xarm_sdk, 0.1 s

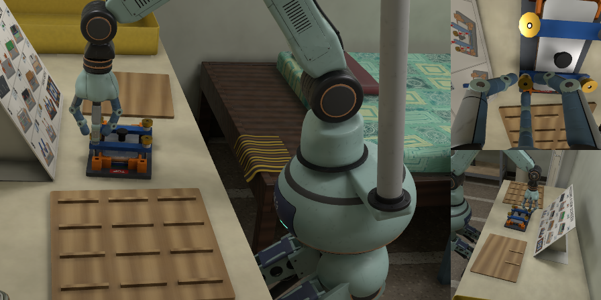R 474 -39 75, 0 0 -100, -82 57 0, 33, tips 0 -24 146, 21 12 146, -21 12 147. Base. Camera 607 1414 837, -25 -85 -47, -97 23 11
arm.set_servo_cartesian([474.3, -39.2, 75.4, -179.9, -0.1, -125.1])
arm.set_gripper_position(194)
arm.move_thumb(0.0, -24.2, 146.4)
arm.move_index(20.9, 11.7, 146.1)
arm.move_middle(-21.4, 12.1, 147.0)
base.move(0.0, 0.0, 0.0)

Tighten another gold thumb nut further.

arm.set_servo_cartesian([474.4, -39.3, 70.1, -179.8, -0.1, -110.5])
arm.set_gripper_position(195)
arm.move_thumb(0.0, -24.3, 146.4)
arm.move_index(21.0, 11.7, 146.1)
arm.move_middle(-21.9, 12.0, 146.9)
